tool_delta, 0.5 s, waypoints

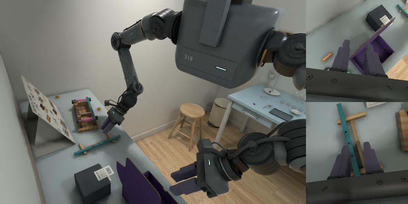R -191 678 790, -57 75 -33, -51 -1 86, 27. L 105 416 302, -69 71 12, 17 0 99, 30. Base. Camera 765, 5 52 85, 99 -10 0

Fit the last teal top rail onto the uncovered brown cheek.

R496481502510500490500 B500500500
